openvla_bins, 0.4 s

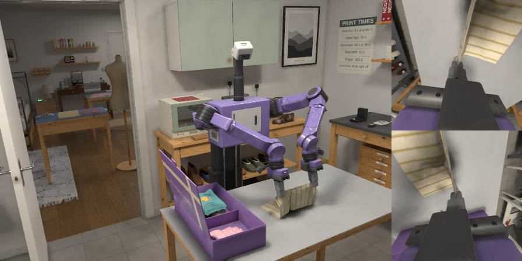R 383 287 1374, 16 98 12, 41 4 -91, 2. L 568 255 1455, 20 97 14, -41 -4 91, 2. Base. Camera 786, -5 -96 -27

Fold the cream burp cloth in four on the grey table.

120 128 150 102 133 116 0 119 128 151 102 132 116 0 128 128 128
